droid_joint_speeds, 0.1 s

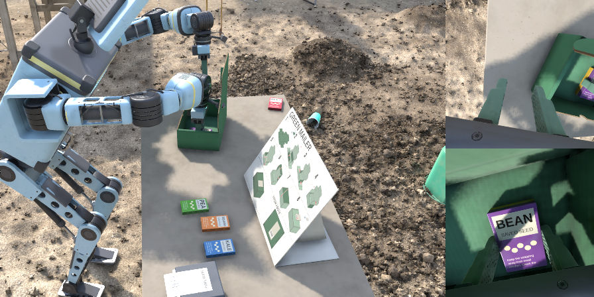R joints 128 1 -102 76 98 -80 72, 530 50 828, 1 0 -100, 1 -100 0, 54. L joints 119 60 -70 106 98 -97 57, 509 298 947, 7 -19 -98, 17 -96 20, 34. Torso joints 325. Base. Camera 817 -1610 1948, -10 81 -58, 99 13 1

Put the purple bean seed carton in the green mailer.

[-0.01, 0.00, 0.00, -0.01, 0.00, 0.00, 0.00, 0.35, 0.00, 0.00, 0.00, 0.00, 0.00, 0.00, 0.00, 0.69, 0.000, 0.000, 0.000, 0.00]
